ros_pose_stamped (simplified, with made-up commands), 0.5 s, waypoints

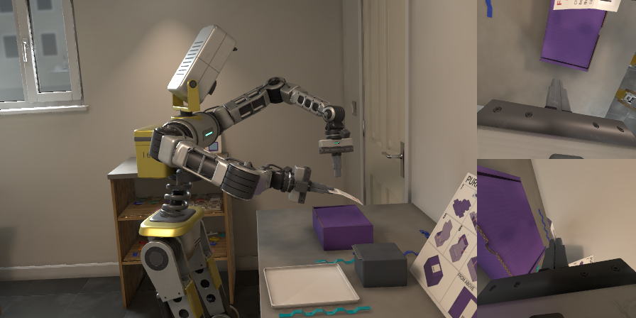R 508 -28 169, 94 22 -24, 24 6 97, 0. L 525 158 181, 5 -20 -98, -97 -24 0, 0. Base. Camera 613 -1615 565, -24 96 -18, 97 23 -6
right_pose: {position: {x: 0.5080, y: -0.0281, z: 0.1691}, orientation: {x: 0.488, y: 0.620, z: 0.482, w: 0.382}}
right_gripper: {position: 0.0000}
left_pose: {position: {x: 0.5251, y: 0.1576, z: 0.1808}, orientation: {x: 0.782, y: -0.614, z: 0.082, w: 0.063}}
left_gripper: {position: 0.0000}
base: {forward: 0.0000, left: 0.0000, turn_left: 0.000}

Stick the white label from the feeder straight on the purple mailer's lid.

right_pose: {position: {x: 0.5077, y: -0.0157, z: 0.1536}, orientation: {x: 0.488, y: 0.619, z: 0.482, w: 0.382}}
left_pose: {position: {x: 0.5251, y: 0.1578, z: 0.1807}, orientation: {x: 0.782, y: -0.614, z: 0.082, w: 0.063}}
left_gripper: {position: 0.0002}
base: {forward: 0.0000, left: 0.0002, turn_left: 0.000}
